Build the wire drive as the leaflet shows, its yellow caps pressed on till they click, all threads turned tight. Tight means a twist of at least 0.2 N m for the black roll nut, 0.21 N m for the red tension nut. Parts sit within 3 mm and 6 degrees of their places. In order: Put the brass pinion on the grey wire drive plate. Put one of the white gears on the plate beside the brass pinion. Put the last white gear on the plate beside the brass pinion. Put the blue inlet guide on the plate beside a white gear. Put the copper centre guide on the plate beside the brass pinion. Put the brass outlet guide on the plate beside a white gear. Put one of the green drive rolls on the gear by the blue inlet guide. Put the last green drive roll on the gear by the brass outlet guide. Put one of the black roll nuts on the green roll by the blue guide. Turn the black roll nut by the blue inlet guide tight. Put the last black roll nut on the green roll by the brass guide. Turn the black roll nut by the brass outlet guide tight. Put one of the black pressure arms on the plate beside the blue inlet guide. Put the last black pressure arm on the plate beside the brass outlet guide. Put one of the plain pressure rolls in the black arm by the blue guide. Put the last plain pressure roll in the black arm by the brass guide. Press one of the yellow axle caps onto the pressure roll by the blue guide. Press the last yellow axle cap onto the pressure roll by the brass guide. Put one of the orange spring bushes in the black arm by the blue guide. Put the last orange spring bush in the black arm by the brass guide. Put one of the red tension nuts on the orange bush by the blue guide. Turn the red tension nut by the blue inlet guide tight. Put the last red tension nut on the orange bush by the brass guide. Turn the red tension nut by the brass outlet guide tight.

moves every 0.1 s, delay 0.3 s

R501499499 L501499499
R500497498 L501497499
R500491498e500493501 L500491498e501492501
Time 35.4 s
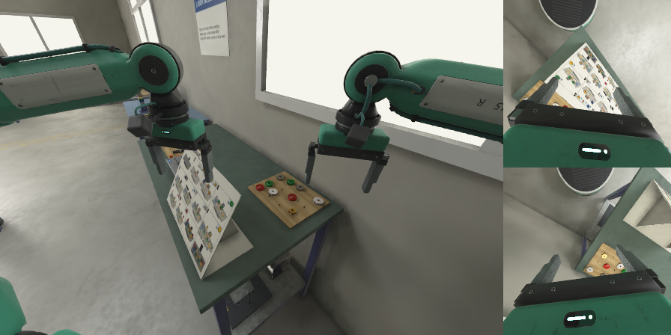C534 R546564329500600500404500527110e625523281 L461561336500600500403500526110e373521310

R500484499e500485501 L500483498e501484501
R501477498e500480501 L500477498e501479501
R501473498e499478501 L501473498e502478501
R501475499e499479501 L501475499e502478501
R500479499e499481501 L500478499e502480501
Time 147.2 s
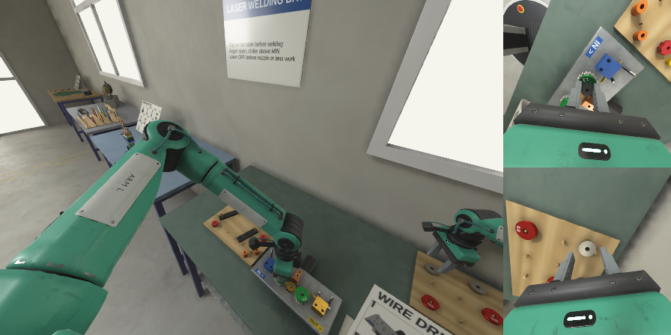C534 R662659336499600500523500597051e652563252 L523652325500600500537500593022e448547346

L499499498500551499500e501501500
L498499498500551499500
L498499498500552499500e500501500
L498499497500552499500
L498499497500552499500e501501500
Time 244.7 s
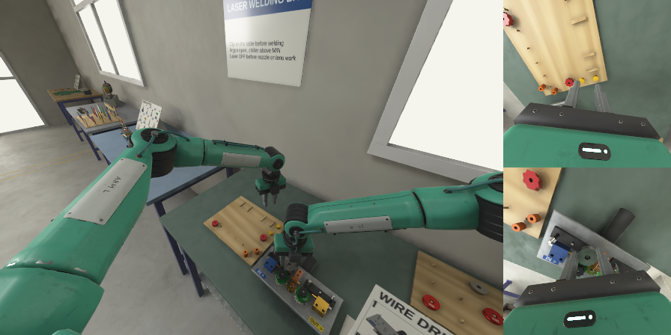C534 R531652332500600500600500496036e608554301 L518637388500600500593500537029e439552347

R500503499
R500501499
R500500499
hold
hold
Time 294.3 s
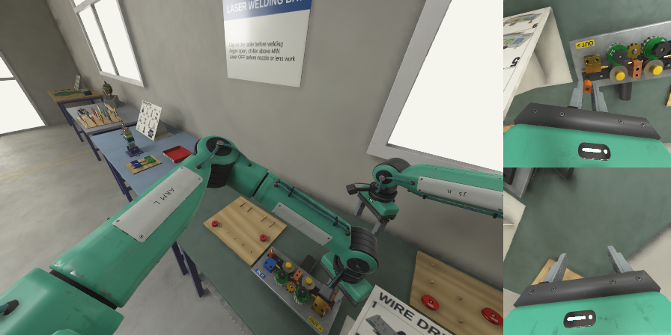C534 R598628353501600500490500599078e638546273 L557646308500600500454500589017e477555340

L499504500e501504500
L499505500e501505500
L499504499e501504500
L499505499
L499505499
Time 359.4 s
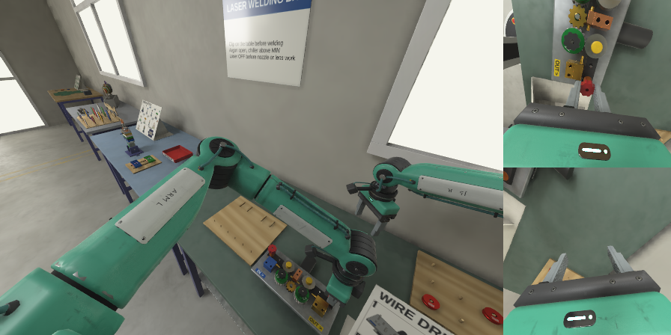C534 R598627353501600500490500599078e638545273 L557648308500600500571500570025e478555340

L499499499500551499500e498502501
L499499499499548499500
L499499499499530499500
L499499499500510499510
L499499499500501499509
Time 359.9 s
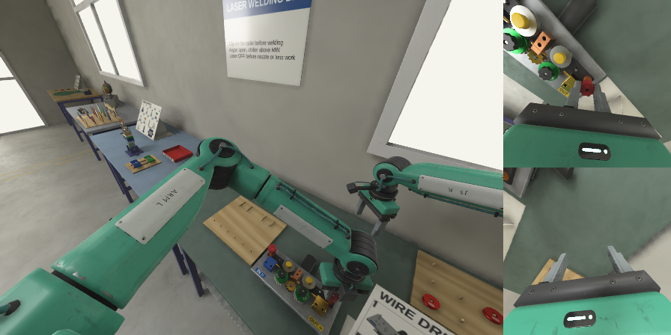C534 R598627353501600500490500599078e638545273 L557648308499600500598501480025e478556340

L499499499499496499500
L499499499499478500500e498500501
L498500500500459500500
L499500500500450500500e500499500
L499499499500449501500
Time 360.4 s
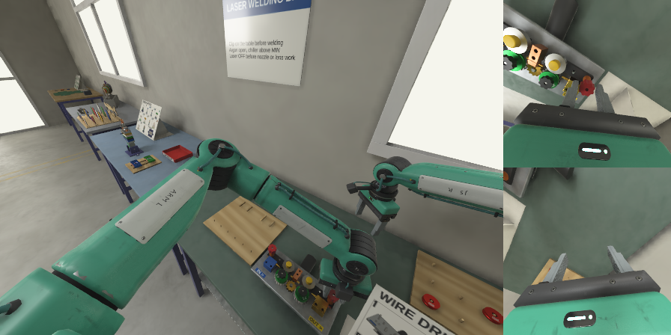C534 R598627353501600500490500599078e638545273 L557648308500600499595500470034e478556340

L499498499500449501500
L499499499500449500500e500500500
L498499499500449500500
L498499499500452501500e502498499
L499499499500470501500
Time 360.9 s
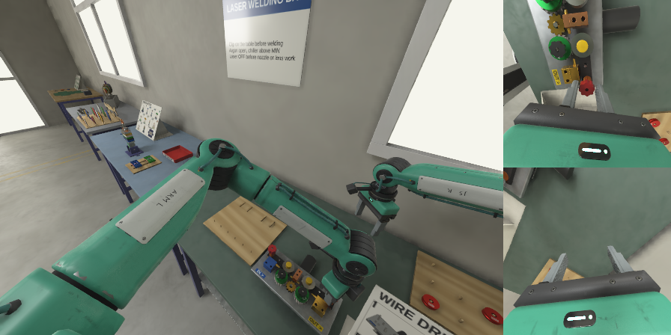C534 R598627353501600500490500599078e638546273 L557649308500600500580500560034e478556340

hold
hold
L498500500500500500482
hold
hold
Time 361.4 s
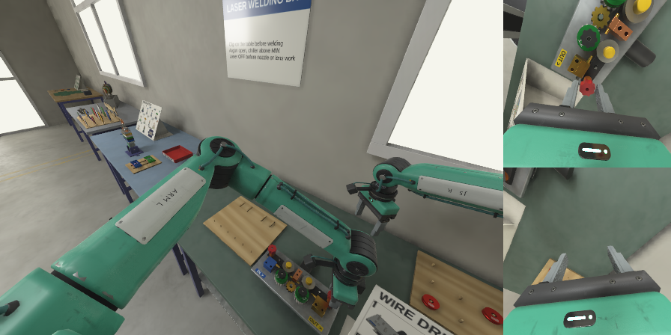C534 R598627353501600500490500599078e638546273 L557649308500600500536500593034e479555339

hold
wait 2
L498499499500522499500
L498499499500544499500e498502501
L498499499500551499500
L499499499500551499500
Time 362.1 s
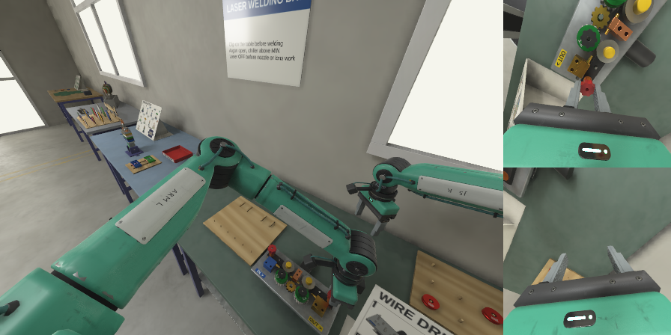C533 R598627353501600500490500599078e638546273 L557649308500600500540500591025e479555340

L499499500499551499500e498503501
L499499500499552499500
L499499500500551499500
L499499500500547499500e500501500
L499499500500530499500
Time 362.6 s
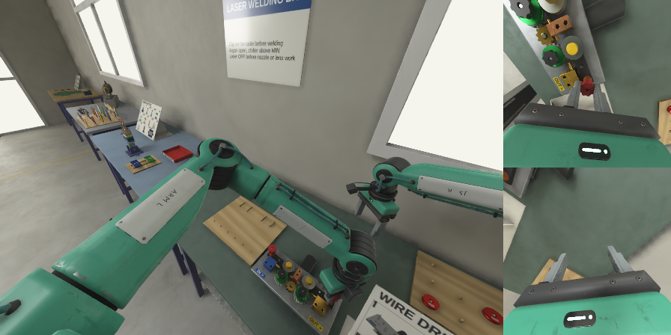C533 R598627353501600500490500599078e638545273 L557649308500600499598500519025e478556340

L499499500500510499510
L499499500500501499509
hold
hold
L499499498500496500500
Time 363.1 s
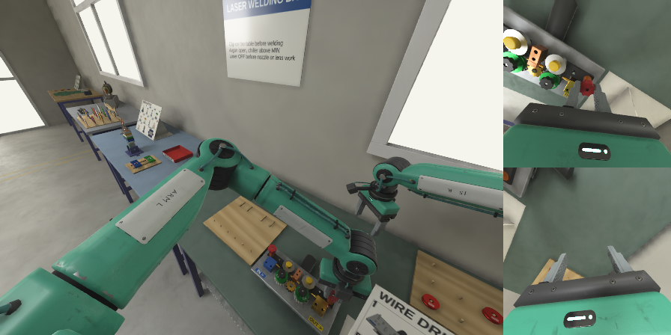C533 R598627353501600500490500599078e638545273 L557648308499600500593501464035e478556340

L499499498500478500500
L499499499500459500500
L499499499500451501500e500499500
L498499499500449501500
L499499499500449500500
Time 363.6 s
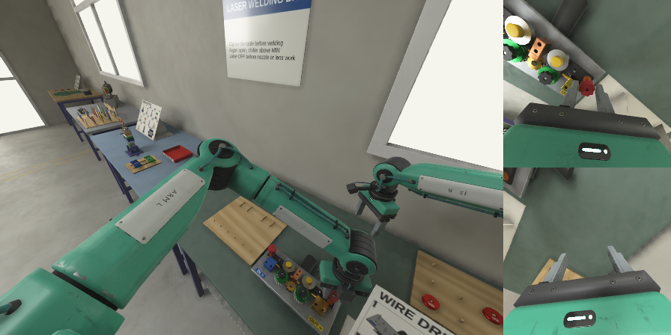C534 R598627353501600500490500599078e638545273 L557648308500600500599500486034e478556340

L499499499500449500500e500500500
L499499499500449501500
L499499500500452501500e502497499
L499499500500470500500
L498499499
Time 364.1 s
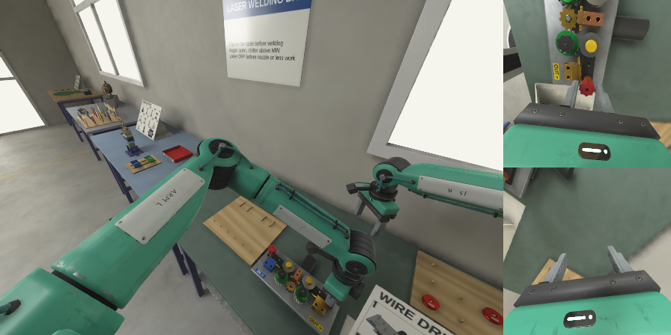C534 R598627353501600500490500599078e639546273 L557649307500600499567500574034e478556340

L498500499
L499500499500500500482
L499499499
hold
hold
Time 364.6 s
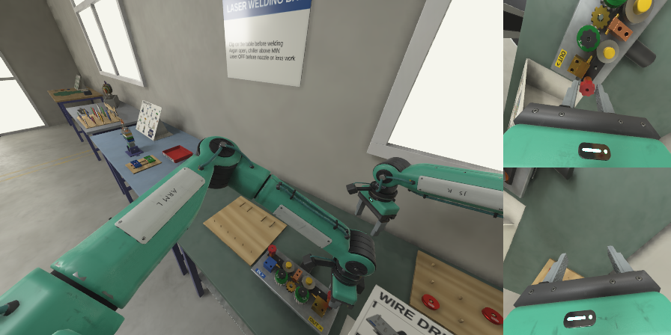C534 R598627353501600500490500599078e638546273 L557649308500600499536500593034e478555340

L499499499500504500500
L499499499500522500500
L499499499500541499500e498503501
L499499499500550499500
L499499499500551499500e498503501
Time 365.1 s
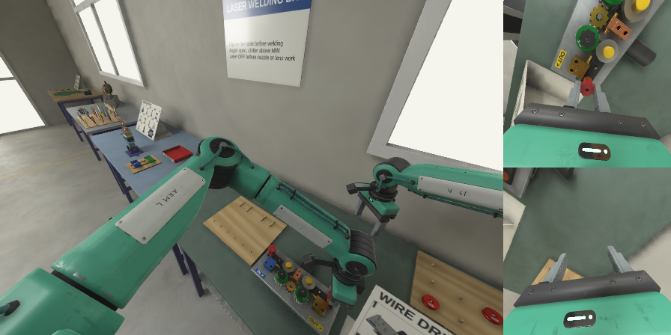C534 R598627353501600500490500599078e638546273 L557649308500600499543501590025e479555340

L499499499500551499500
L499499499500551499500e498502501
L499499499500551499500
L499499499500548499500
L499498499500530499500e498502501
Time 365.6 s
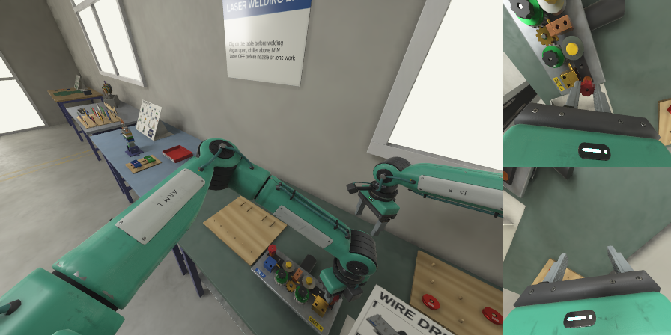C534 R598627353501600500490500599078e638545273 L557649307499600499598501518025e478556340

L499498499500510499510
L499498499500501499509
hold
hold
L499500500500496500500
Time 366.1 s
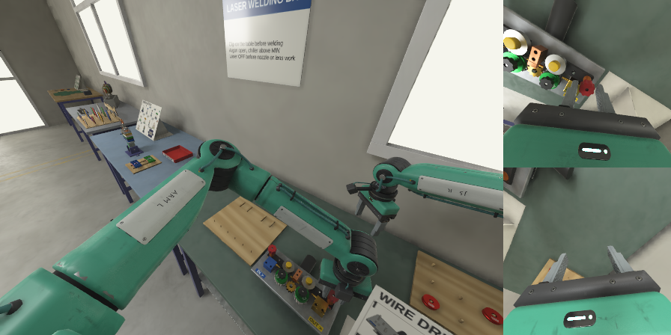C534 R598627353501600500490500599078e638546273 L557649307499600500593501463035e478557340

L499500499500478500500
L498499499500459500500e500500500
L498499499500451500500
L499499499500449500500e502498499
L499499499500449500500
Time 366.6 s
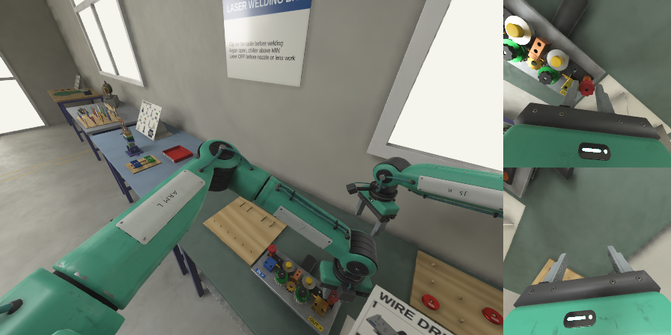C534 R598627353501600500490500599078e638546273 L557649307499600499599500486034e478557340

L499499500500449501500
L499499500500449501500e502498499
L499499499500452500500
L499499499500470500500
hold
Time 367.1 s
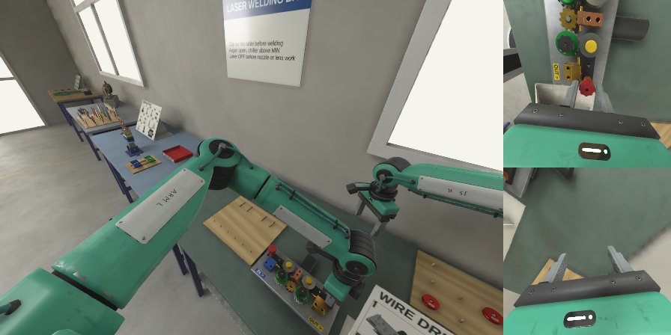C534 R598627353501600500490500599078e638546273 L557649308500600499567501574034e478556340

hold
L498499499500500500482
hold
hold
hold
